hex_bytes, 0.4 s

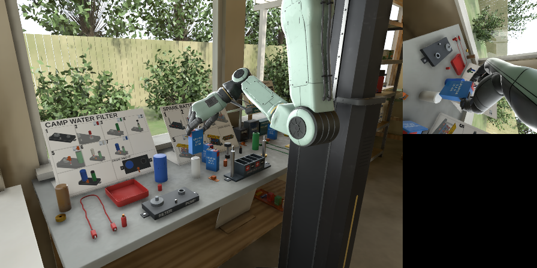R -23 264 937, -39 79 47, -77 0 -63, 32, tips 20 22 148, 20 91 150, 8 54 76, -13 51 67. Base. Camera 481, 0 28 96, 100 1 0

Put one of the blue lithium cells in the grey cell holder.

870444756B9E820C91DAE800800800800800800800800800800800800800800800
